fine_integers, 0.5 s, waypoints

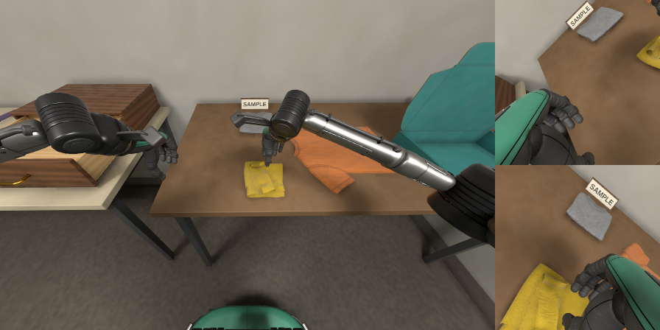R 541 -61 98, -7 3 -100, 100 -1 -7, 30, tips 15 24 124, 21 69 125, 4 70 125, -13 70 121, -28 72 109. L 464 212 136, 1 0 -100, -99 14 -1, 42, tips 15 -19 124, 21 -76 125, 4 -76 125, -12 -77 121, -27 -79 109. Base. Head 0 36. Camera 163 0 452, 70 0 -72, 0 -100 0
54065,-6150,9832,-21837,-21596,340,3026,1486,2436,12449,2069,6934,12546,411,6991,12545,-1279,7016,12128,-2771,7187,10906,46398,21221,13557,-20590,23665,-117,4217,1501,-1888,12439,2129,-7592,12505,401,-7618,12522,-1222,-7726,12144,-2748,-7883,10938,0,0,0,-15,6212

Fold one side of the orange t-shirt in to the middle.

45866,-13106,12333,-22337,-22065,-106,3127,1515,2434,12442,2061,6941,12549,391,7014,12575,-1288,7059,12132,-2767,7212,10896,43325,11763,12383,-22223,22173,-68,4380,1510,-1791,12443,2139,-7630,12510,395,-7648,12529,-1224,-7709,12143,-2742,-7866,10939,1,-11,-3,-18,6211
